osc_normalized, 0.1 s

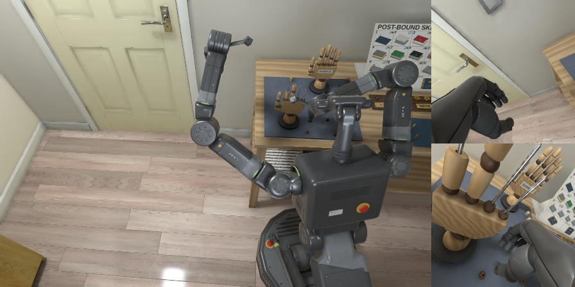R 426 -23 867, 1 -1 -100, 85 -53 1, 29, tips 15 25 124, 21 69 126, 4 69 125, -13 69 122, -28 71 109. L 567 353 1101, 0 0 -100, -100 0 0, 29, tips 15 -25 124, 21 -69 125, 4 -69 125, -12 -70 122, -28 -72 109. Base. Camera -347 490 1917, 56 -6 -83, -16 -99 -4

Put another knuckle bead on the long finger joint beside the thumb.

[-0.050, 0.021, -0.067, 0.001, 0.005, -0.039, 0.40, 0.000, 0.000, 0.000, 0.000, 0.000, 0.000, 0.000, 0.000, 0.000, 0.000, 0.000, 0.000, 0.000, 0.000, 0.000, 0.000, 0.000, 0.000, 0.000, 0.000, 0.000, 0.40, 0.000, 0.000, 0.000, 0.000, 0.000, 0.000, 0.000, 0.000, 0.000, 0.000, 0.000, 0.000, 0.000, 0.000, 0.000, 0.000, 0.000, 0.000]
